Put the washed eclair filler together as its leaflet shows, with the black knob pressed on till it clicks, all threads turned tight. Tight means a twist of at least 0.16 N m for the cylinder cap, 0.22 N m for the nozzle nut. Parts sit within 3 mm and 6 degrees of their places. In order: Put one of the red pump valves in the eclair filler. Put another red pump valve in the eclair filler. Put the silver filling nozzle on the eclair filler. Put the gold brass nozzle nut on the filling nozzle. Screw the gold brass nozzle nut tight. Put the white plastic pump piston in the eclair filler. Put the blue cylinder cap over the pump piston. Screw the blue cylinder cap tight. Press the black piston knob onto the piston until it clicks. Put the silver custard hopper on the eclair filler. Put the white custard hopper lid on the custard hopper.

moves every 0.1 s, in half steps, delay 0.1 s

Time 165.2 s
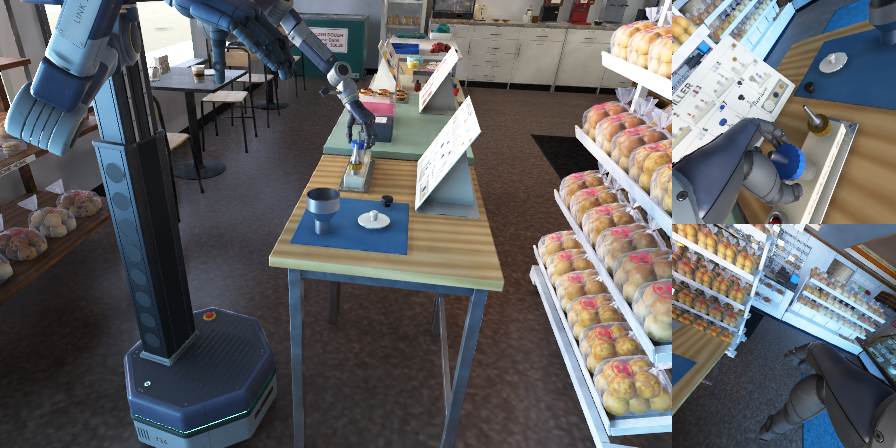C529 R467535431523596514595481474096t515488623i521606624m504606625r487607622l472604602e385554429 L521630629499600500420499560063t515492624i524415625m506415626r490460565l478460558e450525667

L499496502502442496500e540462466
L495500504503454499500l501501501e523486481
L496500503502458501500e521496486
L497500501500460500500
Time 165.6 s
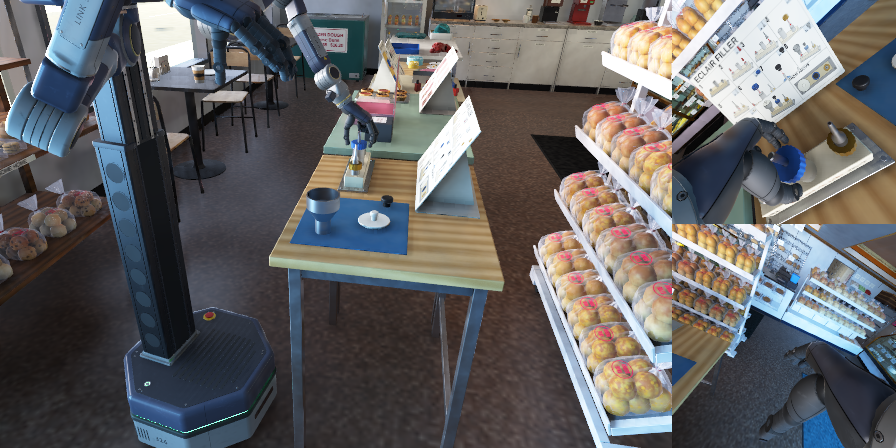C529 R467536430523596514595481474096t515488623i521606624m504606625r487607622l472604602e386554428 L521629629500600500401500513063t515492624i524415625m506415626r490460566l478461559e459515660

L500500500500444500500e516518495
L500500500500416500500e507556508
L499500497500400500500e496598521
L496500500501394503500e512608506
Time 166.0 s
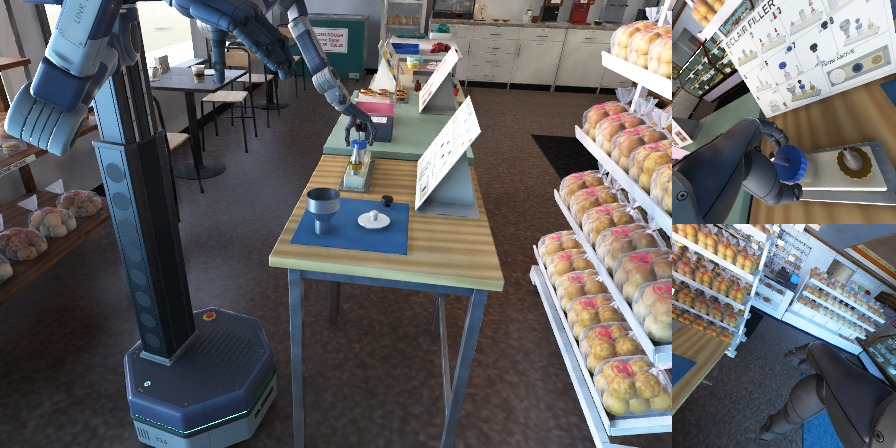C529 R467535431523596514595481474096t515488623i521606624m504606625r487607622l472604602e385554429 L521629629501600500405501468063t515492624i524415625m506415626r490460566l479461560e461520660

L495500502501392503500
L498500499500392500500e553562458
L501500498501392498500
L503498499503392499500e546554450
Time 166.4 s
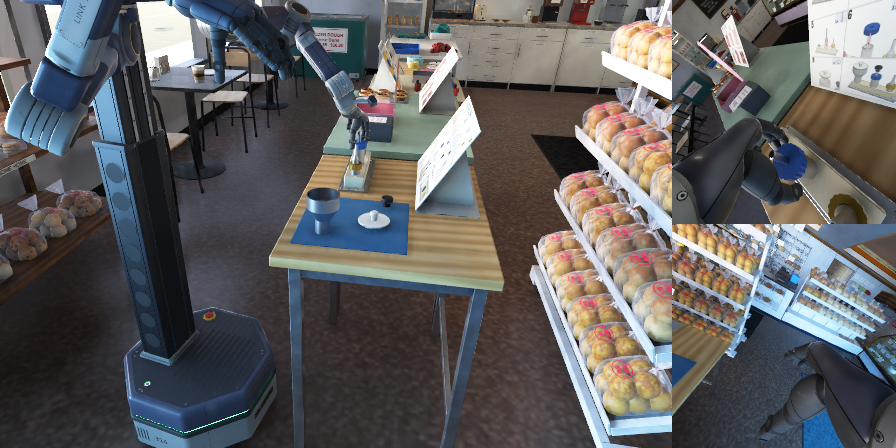C529 R467535431523596514595481474096t515488623i521606624m504606625r487607622l472604602e385554429 L520630629500600499457499410063t515492624i524415625m506415626r490460566l479461560e466539657

L500498500502420501500
L497498501500464500500
hold
hold
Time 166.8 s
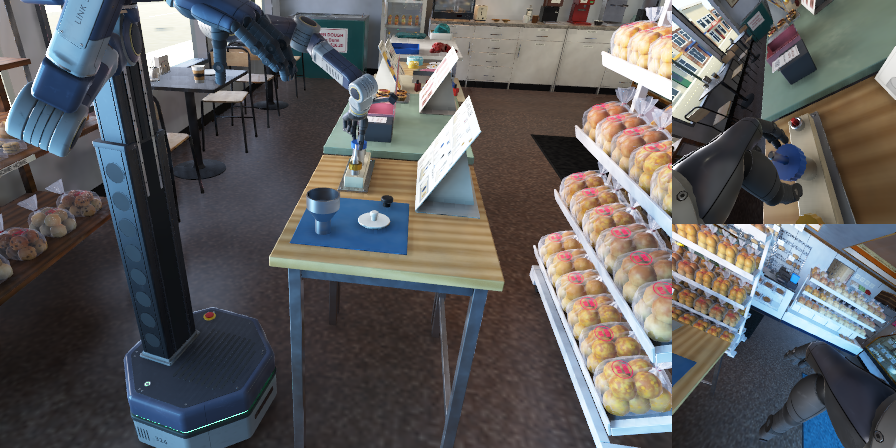C529 R467536430523596514595481474096t515488623i521606624m504606625r487607622l472604602e385554429 L521630629500600500512500401063t515492624i524415625m506415626r490460566l479461560e472547650

Lt500499500i499501500m501501500
L502500501t500495500i499505500m501505500
L502500501500502500500
L500500500500504500500t500495500i500505500m500505500
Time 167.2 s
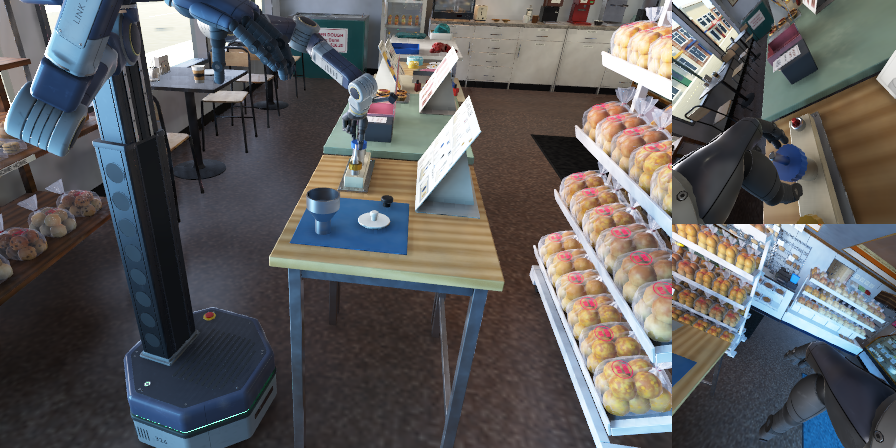C529 R467535431523596514595481474096t515488623i521606624m504606625r487607622l472604602e385554429 L521629629500600500512500401060t515491624i524416625m506416626r490460566l479461560e472547650

L497498501500508500500t500496500i500505500m500506500
L497498501500514500500t500496500i500505500m500506500e502490501
L497498501500528500500t500501500i500501500m500502500
L499498502500560500500t500493500i500503500m500503499r500500499l500500499
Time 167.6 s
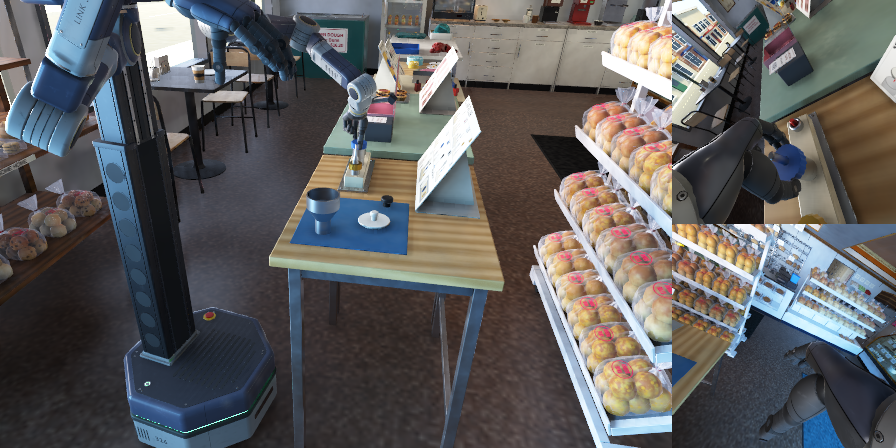C529 R467535431523596514595481474096t515488623i521606624m504606625r487607622l472604602e385554429 L521630629500600500506500400050t515487624i523422626m507422626r490460566l479461560e472546651

L499500502500590500500t500485498i500506499m500506498r500500497l500500497e468458535
L497500501499602497500t501478496i499510498m499509497l501500497
L497498501498604499500r500500497e449448543
L497498501500606500500t501478496i499511498m500511497r500500497l501499497e436458546
